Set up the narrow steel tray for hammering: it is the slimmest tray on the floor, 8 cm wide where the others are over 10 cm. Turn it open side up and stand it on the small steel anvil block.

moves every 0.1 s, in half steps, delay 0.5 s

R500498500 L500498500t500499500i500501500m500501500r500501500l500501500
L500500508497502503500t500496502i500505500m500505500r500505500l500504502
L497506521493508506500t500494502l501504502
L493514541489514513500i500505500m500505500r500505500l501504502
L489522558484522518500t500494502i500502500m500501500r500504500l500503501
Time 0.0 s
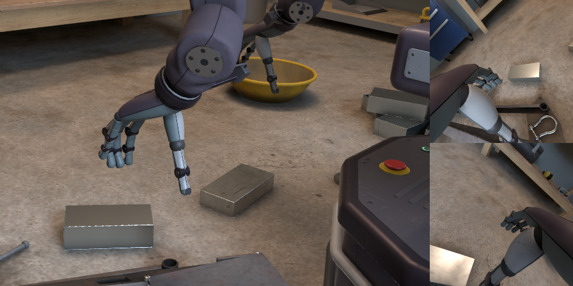C522 R529601579500600500426500568114t515476637i521609641m504609641r487610636l472611618e569471513 L486603460500600500574500433114t515524637i521391641m504391641r487390636l472389618e504459419

L486526571479526524500t500486504i500506501m500503500
L484530578477530526500t500496501i500503500m500502500r500501500
L484534580478530528500t500491502i500507501m500504500
L484538578478530530500t500504499i500501500m500502500
L486542579481530531500t500508497i500497499m500499500
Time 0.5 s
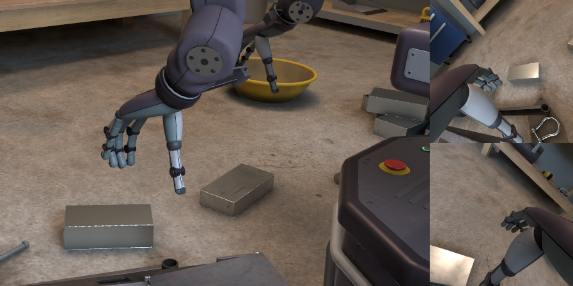C522 R529600579500600500426500568114t515476637i521609641m504609641r487610636l472611618e569471513 L485605463496600496571500429107t515518639i521397641m504397640r488396636l473394621e504460423

L484544580481530533500t500509497i500495499
L485550577483530533500
L485554577483530533500
L485562575485530532500e532588575
L485568575487530534500e535600568
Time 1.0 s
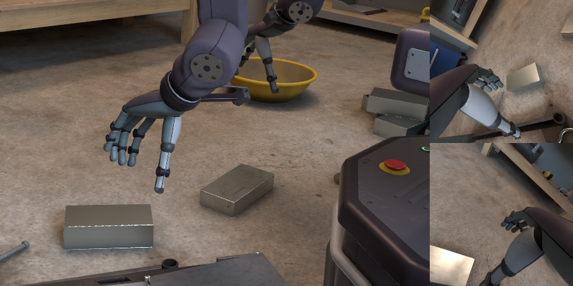C522 R529600579500600500426500567114t515476637i521609641m504609641r487610636l472611618e569471513 L480612478476596484555500416094t515510642i521403641m504400640r488398636l472395621e506467446

L485576574489530533500
L485582574492530535500
L487578565493526530500
L490564552496522526500
L494542534498514517500
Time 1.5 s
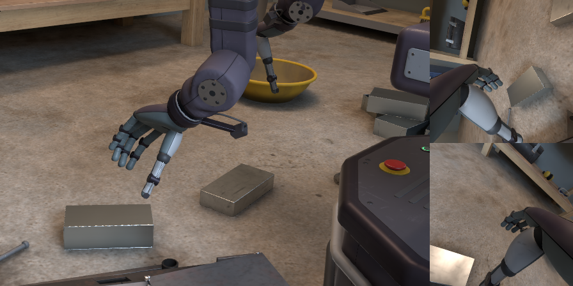C522 R529600579500600500426500568114t515476637i521609641m504609641r487610636l472611618e569471513 L475622493452586481536499407104t515517639i521399640m504398640r488398636l472395621e513481465

L498522517
hold
L500502502
hold
hold
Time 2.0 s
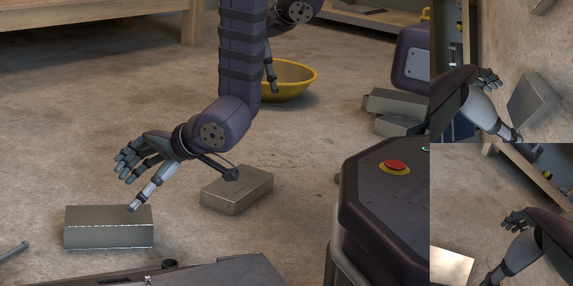C522 R529600579500600500426500568114t515476637i521609641m504609641r487610636l472611618e569471513 L471637507433573487519500402104t515517639i521399640m504398640r488398636l472395621e521503476

L495510497
L491522496
L484542494
L480556492t500498500r500502500l500502500
L479562491t500494501i500503500m500502500
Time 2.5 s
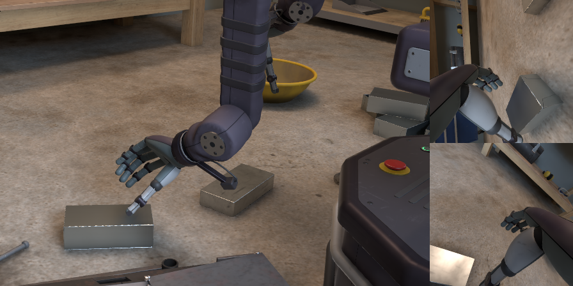C522 R529600579500600500426500568114t515476637i521609641m504609641r487610636l472611618e569471513 L471639508430571488517500401104t515517639i521399640m504398640r488398636l472395621e523508477

L480556494t500495500i500505500m500505500r500505500l500504500
L485544495t500489500i500512500m500512500r500512500l500511500
L489528498t500490499i500512500m500512500r500512500l500511500
L494516499t500490500i500512500m500512500r500512500l500510499
L498506499t500497501i500502500m500499500r500502500l500502499
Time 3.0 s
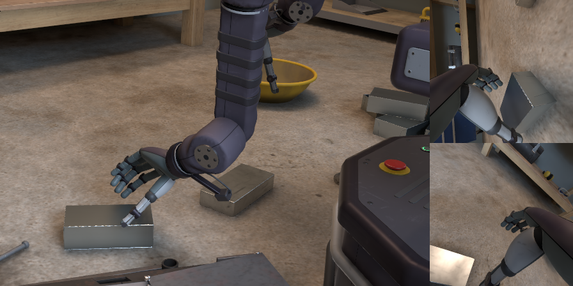C522 R529600579500600500426500568114t515476637i521609641m504609641r487610636l472611618e569471513 L469646508430571488517500401102t515516640i521399640m504398640r488399636l472397621e523514475

Lt501482502i500508500m500502500r500501500l500499500
Lt503465500i500515499m500506499r500498500
Lt503463498i499518498m500509498r500502500
Lt504463496i499522497m500512498r501506500l500503500
L500492500499498496500m500513498
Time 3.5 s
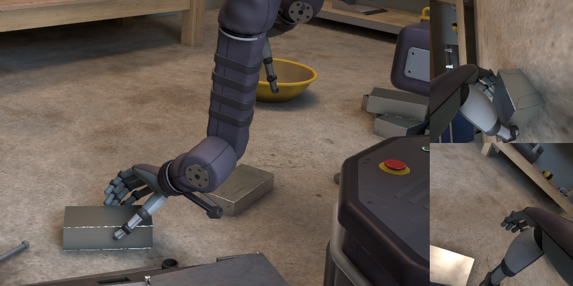C522 R529600579500600500426500568114t515476637i521609641m504609641r487610636l472611618e569471513 L466653507430571488517500401078t514505640i521412641m504411641r487414636l472412621e525524472

L500476500502496491500
L499456502504492481500r501506500
L495440503507486470500
L493434506509480461500
L495436503510478456500t499464496i499523497
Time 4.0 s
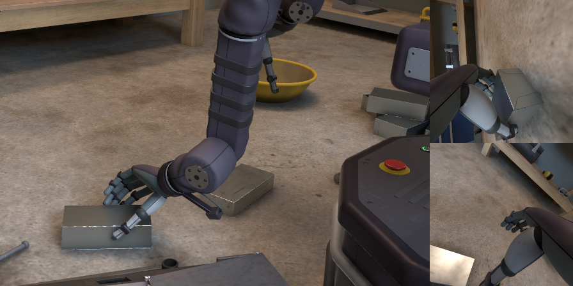C522 R529601579500600500426500567114t515476637i521609641m504609641r487610636l472611618e569471513 L466653507430571488517500401076t514501641i521410641m504410640r487413636l472411621e525524472

L497440505514476456500
L499446504514476456500
L501452504516476455500
L500458502518478457500
L500462500520478456500t498464496r501505499
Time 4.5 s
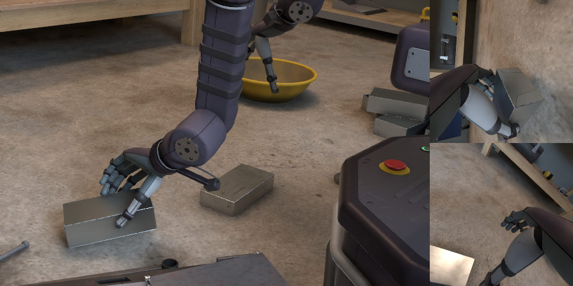C522 R529600579500600500426500568114t515476637i521609641m504609641r487610636l472611618e569471513 L466645507445582486525500403076t518501640i521410641m504410641r487415636l472412621e519513472

L500468500521478458500
L500470498521476458500
L501474498523476460500
L501476496525476459500
L503482495528478461500
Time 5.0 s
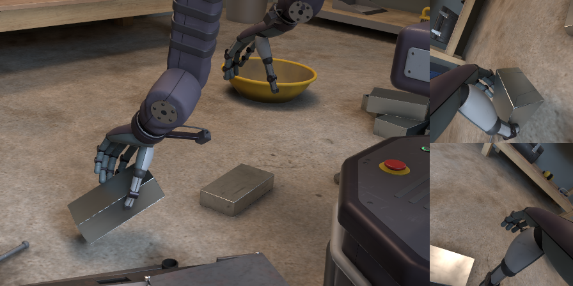C522 R529600579500600500426500568114t515476637i521609641m504609641r487610636l472611618e569471513 L467637508475596489540500409076t517501640i521411641m504410641r487415636l472412621e511499464

L501484496528478462500
L501488496528478462500
L503490493531476464500
L504494493531476464500
L504496491533476465500
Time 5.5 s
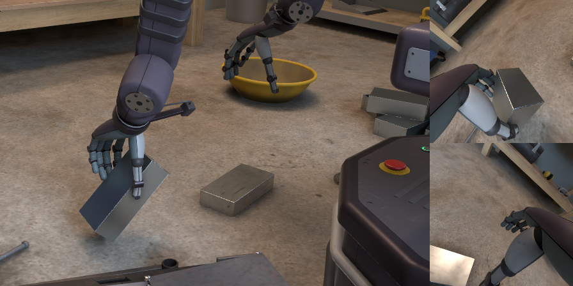C522 R529600579500600500426500568114t515476637i521609641m504609641r487610636l472611618e569471513 L469632508505600503555500416076t515502640i521411641m504410641r487415636l472412621e504496450

L506502490533476465500
L504508489535476467500
L502512489536476469500
L500518490535478473500
L498522490528482479500e528582461
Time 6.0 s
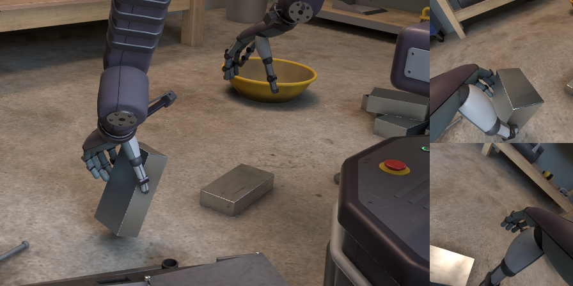C522 R529600579500600500426500568114t515476637i521609641m504609641r487610636l472611618e569471513 L471630508528593525567500426076t515502640i521411641m504410641r487414636l472412621e499504431

L498520492519488485500
hold
hold
hold
hold
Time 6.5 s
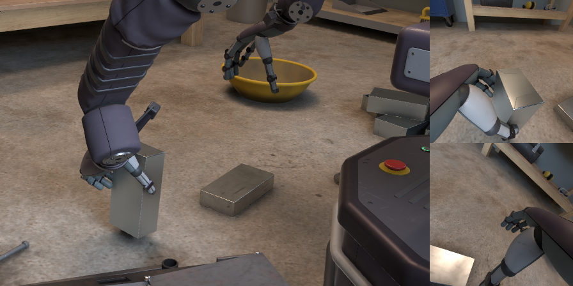C522 R529600579500600500426500568114t515476637i521609641m504609641r487610636l472611618e569471513 L472632508541576550578500437076t514502640i521411641m504410641r487414636l472412621e501521414

hold
hold
hold
L502496500
hold
hold
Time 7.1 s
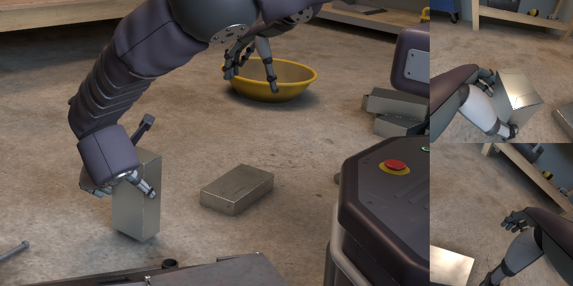C522 R529600579500600500426500567114t515476637i521609641m504609641r487610636l472611618e569471513 L472634507542571556580500441076t514502640i521411641m504410641r487414636l472412621e504528411

L500496500t502463497
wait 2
L500502500
L502506500499500502500
L502514500497500503500
L502516500
L500516500
L500510500t501472499i500516499m500509499r501504500
Lt500491501i500506500m500503500r500501500
L502496500t500501500i500499500m500499500r500499500l500499500
L500492498t499503500i499497500m500497500r500496500l500496500
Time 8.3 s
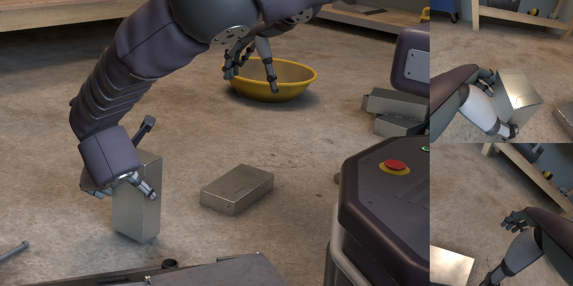C522 R529600579500600500426500568114t515476637i521609641m504609641r487610636l472611618e569471513 L472635507542572556580500441076t515502640i521411640m504410641r487415636l472412621e504528412

L497486497498500500500t499504500i500495500m500495500r500494500l500494500
L494468491495500503500t500515499i500486500m500486500r500483500l500485500
L491450488489500507500t500513499i500491500m500491500r500486500
L488436484481500515500t500507499r500492500
L490432486472500521500
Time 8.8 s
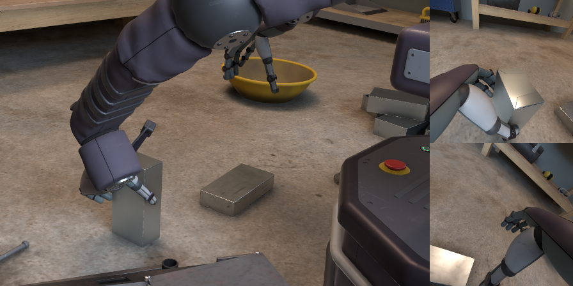C522 R529600579500600500426500568114t515476637i521609641m504609641r487610636l472611618e569471513 L472637507541572555580500441078t515504640i521410641m504410641r487415636l472412621e505530413

L495436489465502527500m500501500
L499444494461502528500
L504454501460502530500
L509460510458500531500
L514468517458500531500
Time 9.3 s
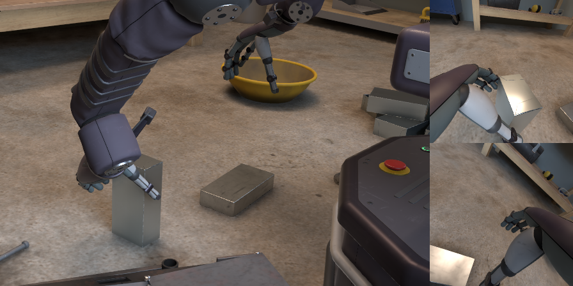C522 R529600579500600500426500568114t515476637i521609641m504609641r487610636l472611618e569471513 L471631506539576552581499441105t515518639i521398641m504398641r487398636l472396621e501521411

L521474526460500530500
L524482533460500530500
L530486538460502530500
L531490542458502531500
L531492544458500531500e598474672
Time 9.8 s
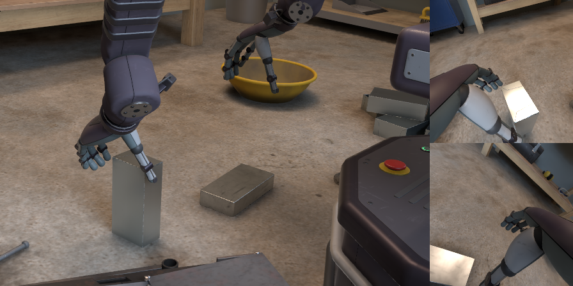C522 R529600579500600500426500568114t515476637i521609641m504609641r487610636l472611618e569471513 L470622504523593530580500441104t514518639i521398641m504398641r487398636l472396621e497496423

L531496546458500531500e602492655
L531500544458500532500e599510631
L528506541460502532500e592530612
L524510533460502530500e578540586
L520514524465502525500
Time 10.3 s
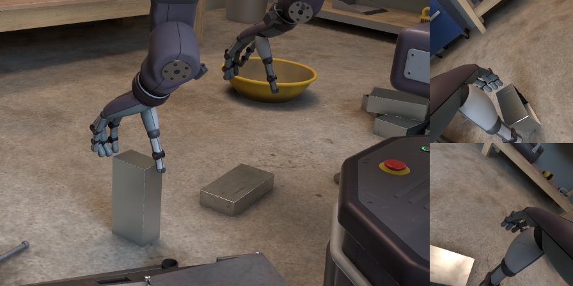C522 R529600579500600500426500567114t515476637i521609641m504609641r487610636l472611618e569471513 L474619508503600503581499441104t515518639i521398641m504398641r487398636l472396621e506481454

L514514515470500521500
L510512508480500513500
hold
hold
hold
